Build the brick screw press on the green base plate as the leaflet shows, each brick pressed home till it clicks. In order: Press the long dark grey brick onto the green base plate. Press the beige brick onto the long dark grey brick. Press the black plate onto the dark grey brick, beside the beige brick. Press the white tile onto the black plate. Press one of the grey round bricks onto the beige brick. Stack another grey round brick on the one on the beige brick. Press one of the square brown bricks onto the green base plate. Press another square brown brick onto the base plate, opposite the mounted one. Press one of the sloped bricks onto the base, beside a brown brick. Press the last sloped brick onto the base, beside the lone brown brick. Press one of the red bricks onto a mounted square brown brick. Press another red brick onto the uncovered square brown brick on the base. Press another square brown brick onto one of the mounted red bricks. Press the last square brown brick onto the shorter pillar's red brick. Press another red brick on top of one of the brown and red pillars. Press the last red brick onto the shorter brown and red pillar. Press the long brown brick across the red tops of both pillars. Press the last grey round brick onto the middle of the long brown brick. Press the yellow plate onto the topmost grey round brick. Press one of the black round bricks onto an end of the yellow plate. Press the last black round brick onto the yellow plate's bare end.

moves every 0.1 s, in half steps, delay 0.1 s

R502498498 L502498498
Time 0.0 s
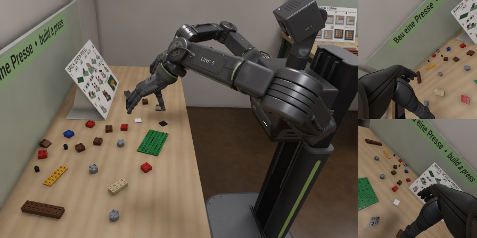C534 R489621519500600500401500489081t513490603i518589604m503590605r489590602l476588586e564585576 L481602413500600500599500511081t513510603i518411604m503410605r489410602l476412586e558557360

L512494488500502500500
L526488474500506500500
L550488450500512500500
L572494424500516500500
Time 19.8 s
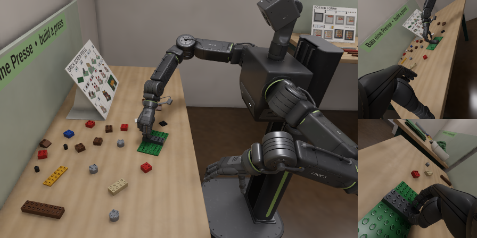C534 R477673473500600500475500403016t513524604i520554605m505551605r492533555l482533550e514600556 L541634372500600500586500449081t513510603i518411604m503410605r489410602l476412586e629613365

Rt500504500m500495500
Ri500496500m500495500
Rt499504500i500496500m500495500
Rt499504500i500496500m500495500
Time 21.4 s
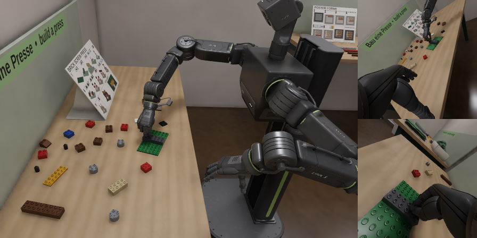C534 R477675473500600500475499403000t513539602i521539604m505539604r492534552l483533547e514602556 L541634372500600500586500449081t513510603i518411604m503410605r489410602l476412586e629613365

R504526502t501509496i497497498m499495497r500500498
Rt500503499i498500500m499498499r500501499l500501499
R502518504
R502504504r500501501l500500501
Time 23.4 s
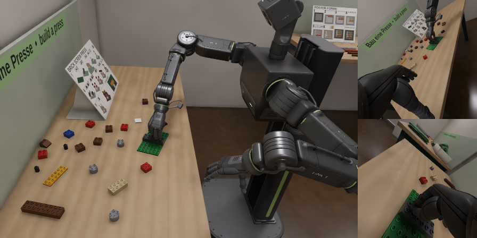C534 R489675470499600499475499403000t513539602i520540605m505539604r492535551l482534546e514596555 L541634372500600500586500449081t513510603i518411604m503410605r489410602l476412586e629613365

R502518504r500500501
R502504504e500490494
R502492504e502484500
R502482504e502484502
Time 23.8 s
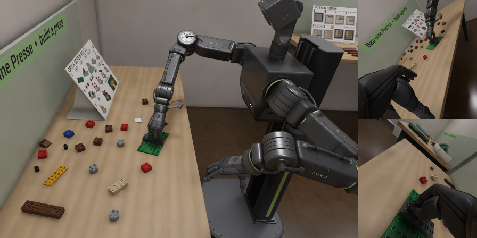C534 R489675470500600499475499403000t513539603i520540605m505539605r492535552l482534547e514595554 L541634372500600500586500449081t513510603i518411604m503410605r489410602l476412586e629613365

R502478504
Rt500505499m500499499
Rt500506498m500499498
Rt501507497i498495498m500498498
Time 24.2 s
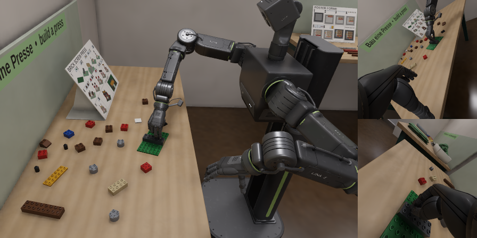C534 R489672470500600500475500403000t513538603i520542605m505539605r492535552l482534547e514593555 L541634372500600500586500449081t513510603i518411604m503410605r489410602l476412586e629614365

Rt501508497i498494498m500497498
Rt501508496i498493497m500496497r500500499
Rt501509496m500495497l500500499
Rt501510495i497492497 Lr500501500
Rt501511495i497492497m499494497r500500499 Li501500500m501500500r500517501l501507503
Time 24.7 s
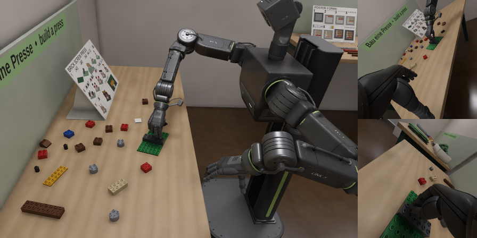C534 R489672470500600500475500403000t514540603i521542605m506540604r492535551l482534546e514593555 L541634372500600500586500449081t513510603i518411604m503410605r489410602l476412586e629614365

Rt500512494m498494497l500500499 Li502500500r501544489l503531505
Lm502500500r502552464l506551488
Rt501513492i497492496m498494496r500501499 Lr502535457l505544464
Rt501514492i497492496 Ll504520461
